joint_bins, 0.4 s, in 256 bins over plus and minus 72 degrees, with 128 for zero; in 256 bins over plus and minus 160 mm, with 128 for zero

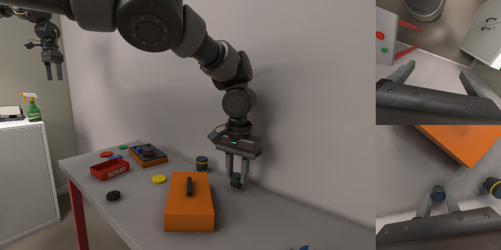R joints 86 50 -118 47 -61 18 102, 563 -613 41, 6 -1 -100, 15 99 0, 32. L joints 129 39 -117 113 -78 27 160, 478 290 316, 0 0 -100, 0 100 0, 110. Torso joints 690. Base. Camera 107 -760 289, 80 55 -22, 57 -82 1

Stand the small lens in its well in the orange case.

130 130 129 131 126 126 128 58 128 128 128 128 128 128 128 255 128 128 128 128
